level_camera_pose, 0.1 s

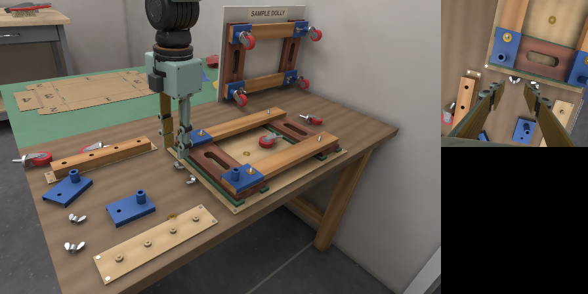R -95 412 636, 0 100 0, 71 0 -71, 54. Base. Camera 1297, 4 54 84, 100 -7 0
R476603409500600500571500429054 B500500500

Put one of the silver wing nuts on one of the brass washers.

R476604409500600500570500429054
